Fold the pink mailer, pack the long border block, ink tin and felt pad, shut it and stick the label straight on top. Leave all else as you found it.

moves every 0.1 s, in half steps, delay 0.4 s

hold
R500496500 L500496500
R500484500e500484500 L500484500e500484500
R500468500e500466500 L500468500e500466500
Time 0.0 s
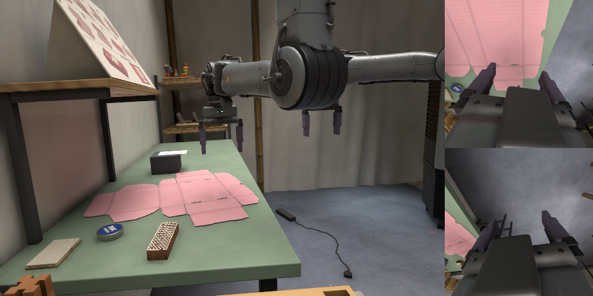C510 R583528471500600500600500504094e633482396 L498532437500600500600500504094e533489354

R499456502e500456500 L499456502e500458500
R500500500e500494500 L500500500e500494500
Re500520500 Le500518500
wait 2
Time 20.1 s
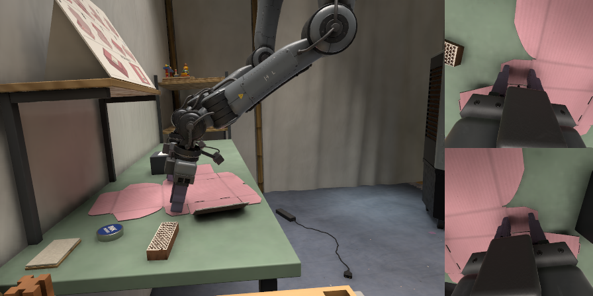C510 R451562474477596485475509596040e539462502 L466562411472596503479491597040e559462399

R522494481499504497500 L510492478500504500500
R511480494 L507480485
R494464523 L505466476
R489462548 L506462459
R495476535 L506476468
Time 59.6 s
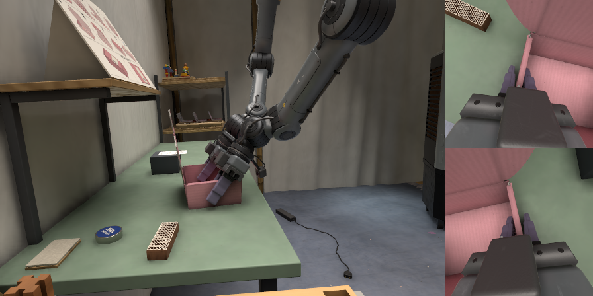C510 R478559465436577499488491599029e542461526 L488559412440576477474508596020e561461374

L499504502497498505494
hold
hold
hold
L501504503498498504495
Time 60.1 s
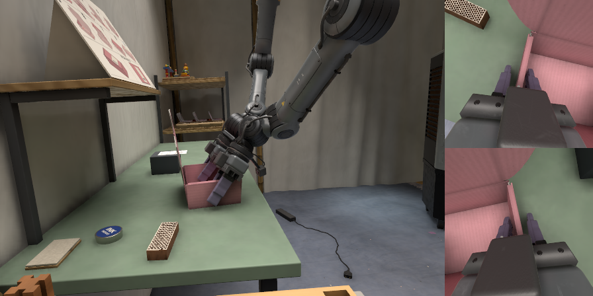C510 R478559466437578499488491599035e542462527 L488559412441578479474507596034e561461372

hold
hold
hold
R498506499 L499508502497498503495
R495514496500500504500 L499514502493496506500
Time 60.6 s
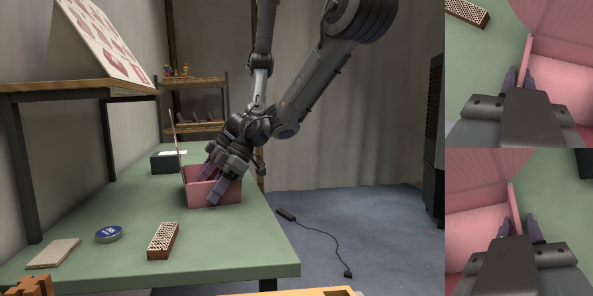C510 R478559466437577499488491599035e542461527 L488559413441578479474507596018e561461373

R494520495499500506500 L497520501492494507500
R494526495 L497526503
R495528496 L497530503
R493528497
R493526497 L497528501
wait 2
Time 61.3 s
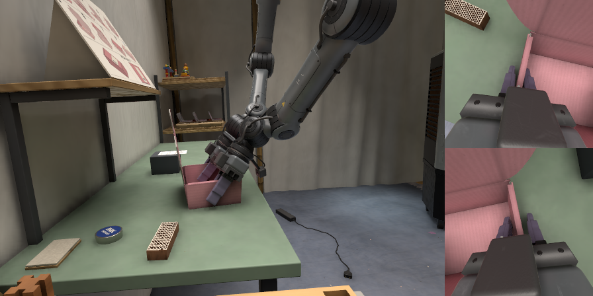C510 R478560465436577499487491599034e542461526 L488560412440577478475508596019e561461374

hold
hold
hold
L497526503493494510516
hold
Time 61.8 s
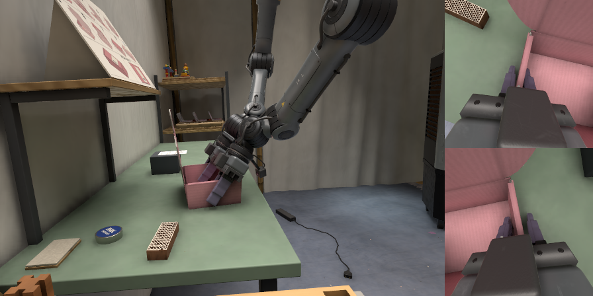C510 R478560465438579498486492599034e542461526 L488560413441578478475508596018e561461373

hold
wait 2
L497524503493494510500
R490522498
R490502498 L497504503
R490474498 L497474503
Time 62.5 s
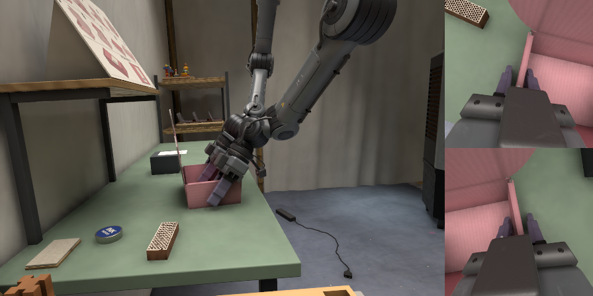C510 R478560465439579498486492599034e542461526 L488560412442578478475508596034e561461374

R496438498 L502438505e498494490
R508410502501502507497e499484539 L511410505e499486469
R511424509503490499496e492478560 L519420482507490499500e513482449
R504456520504474491525e485472577 L525446456521478492532e535476428
R500470529504458486500 L525466426534462489500e557470419
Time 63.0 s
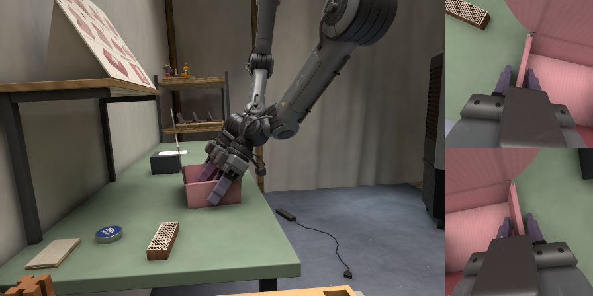C510 R477558465437578498487491599035e542462527 L488558413441577476474509596034e561461373

R500468542505446489500 L526478395539448487500
R506464545500440491500 L514474398538440489500
R504462548497442492500 L500468405530436492500
R500460553492442494500 L466468425527436490500
R500462553486442496500 L435472439524438487500
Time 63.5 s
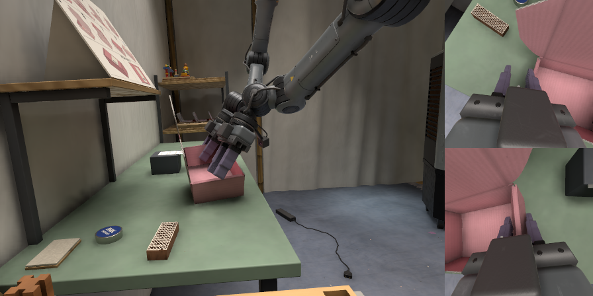C510 R479541469441580490470489595031e540455546 L494540404448583478458498591034e568456357

R501466551486448498500 L411488450525438479500e459554627
R503474541487458500500 L399518460530440472500e395552646
R504484526488472501500 L410538470532448473500e369528622
R502494510 L441546475530456478500e381506577
R503500499498496499500 L470536479520470485500
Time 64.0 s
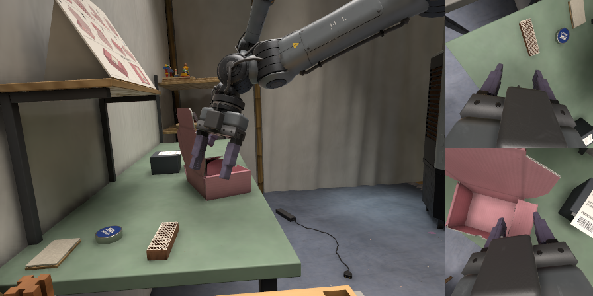C510 R481531482459581459425495566060e534435573 L489532381470593480414483548066e585455359

L490516489
hold
hold
hold
hold
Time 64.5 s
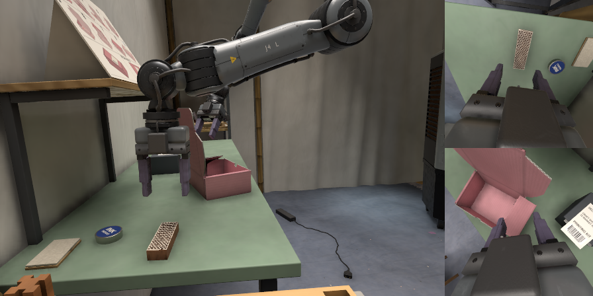C510 R481527488469577445412499548060e531426579 L469541374498600499400498503066e557462386

hold
R498502499 L497502501
hold
hold
hold
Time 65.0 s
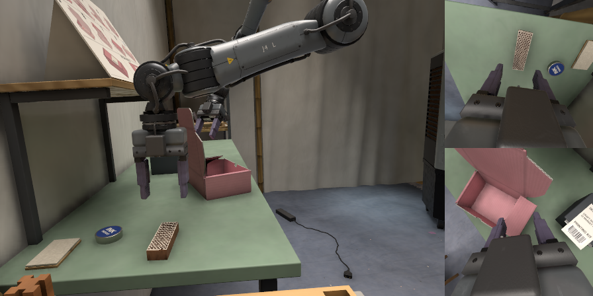C510 R481527488469578445412499548060e531426579 L469541374498600499400498502066e557462386

hold
L527482508484516506500
L557462520469534510474
L585460539467542509500
L591462551469546505500
L591472560472544503500
